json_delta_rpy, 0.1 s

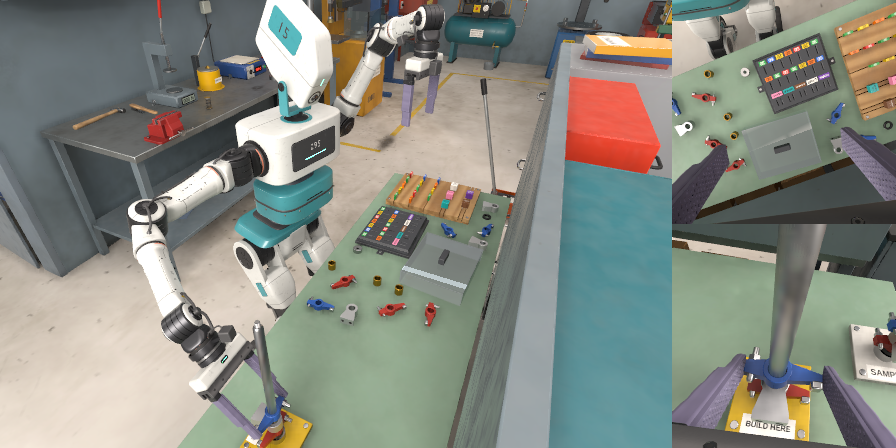R 550 -607 119, 68 17 -71, 23 -97 0, 86. L 403 177 500, 0 0 -100, 0 100 0, 128. Base. Camera 944 -861 917, -52 63 -58, 77 64 0

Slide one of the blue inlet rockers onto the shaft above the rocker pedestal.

{"right": {"position": {"x": 0.7, "y": 0.2, "z": -5.9}, "rotation": {"roll": -0.2, "pitch": 0.2, "yaw": 0.0}, "grip": 0.86}}
